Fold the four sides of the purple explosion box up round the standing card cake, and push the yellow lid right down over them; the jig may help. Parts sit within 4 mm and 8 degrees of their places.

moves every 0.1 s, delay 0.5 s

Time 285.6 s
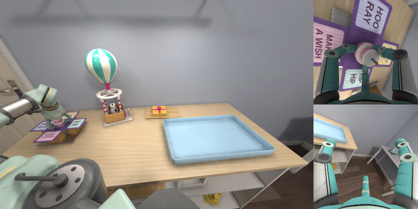C531 R632553214541512590591498459142t500418647i571541647m429541647e601615152 L350604371463589526427455551052t500532646i530482646m470482646e373553286 E543531

L499487500
Lm499500500
hold
L500499499500500500500
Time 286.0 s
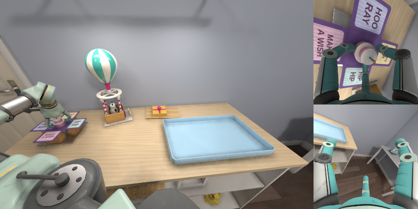C531 R632553214541512590591498459142t500418647i571541647m429541647e601615152 L350601371467592523425460553064t500540646i535480646m466479646e373551288 E543531

hold
L500498500499500499500t500496500i497502500m503502500
L499492500496500495500t500489500i490506500m510506500
L498486500493500491500t500489500m510506500
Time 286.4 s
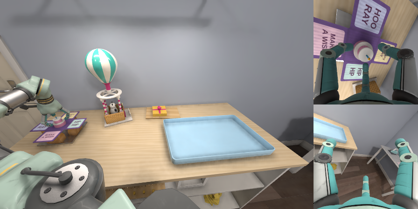C531 R632553214541512590591498459142t500418647i571541647m429541647e601615152 L350598371472594520423465554067t500541646i536479646m464479646e374549290 E543531

L497482501491500487500t500489500i490506500m510506500
L497482501489500485500t500489500i490506500m510506500
L498485501489500484500t500489500i490506500m510506500
L499490501489500484500t500489500i490506500m510506500
L499496500493500489500t500499499i498501499m502501499
